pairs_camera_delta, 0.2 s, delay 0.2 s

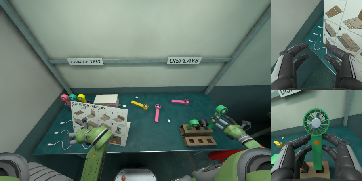R 558 178 622, -11 -50 86, 98 9 18, 23, tips 18 -19 146, 18 20 146, -18 20 145, -18 -19 146. L -344 257 539, -77 22 59, 60 -4 80, 45, tips 18 30 147, 18 -31 147, -18 -31 147, -18 31 147. Base. Camera 772, 0 -71 -70

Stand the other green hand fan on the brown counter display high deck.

R: position x=-2 y=+36 z=-20 rotation rx=+22.5 ry=+5.0 rz=+3.5 grip=-15 thumb thumb_x=+0 thumb_y=+32 thumb_z=-17 index index_x=+0 index_y=-45 index_z=-28 middle middle_x=+0 middle_y=-44 middle_z=-27 ring ring_x=+0 ring_y=+43 ring_z=-27 | L: position x=+0 y=+0 z=+0 thumb thumb_x=+0 thumb_y=+0 thumb_z=+0 index index_x=+0 index_y=+0 index_z=+0 middle middle_x=+0 middle_y=+0 middle_z=+0 ring ring_x=+0 ring_y=+0 ring_z=+0
